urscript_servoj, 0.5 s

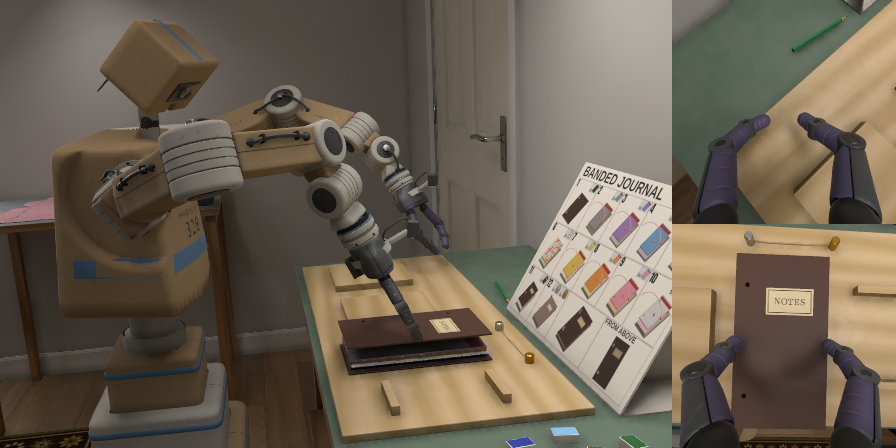R joints 133 61 -121 116 -69 -4 -128, 461 -389 70, 43 0 -90, 1 -100 1, 94, tips 0 -58 146, 0 53 147. L joints 118 3 -130 65 -31 18 -142, 617 48 67, 43 -36 -83, -64 -77 0, 31, tips 0 24 146, 0 -24 147. Torso joints 337. Base. Camera 266 -1430 465, 9 97 -22, 99 -10 -6
servoj([2.3162, 1.0575, -2.1113, 2.0163, -1.2031, -0.0631, -2.2314]) # right
rq_move(65) # right
set_thumb([0.000, -0.058, 0.146]) # right
set_index([0.000, 0.053, 0.147]) # right
servoj([2.0562, 0.0584, -2.2603, 1.1374, -0.5357, 0.3198, -2.4786]) # left
rq_move(191) # left
set_thumb([0.000, 0.024, 0.146]) # left
set_index([0.000, -0.024, 0.147]) # left
set_torso([0.337])
set_base([0.000, 0.000, 0.0000])

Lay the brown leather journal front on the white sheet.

servoj([2.2894, 1.0672, -2.1185, 2.0212, -1.1801, -0.0931, -2.2400]) # right
rq_move(95) # right
set_thumb([0.000, -0.052, 0.147]) # right
set_index([0.000, 0.044, 0.147]) # right
set_base([0.000, 0.000, 0.0002])
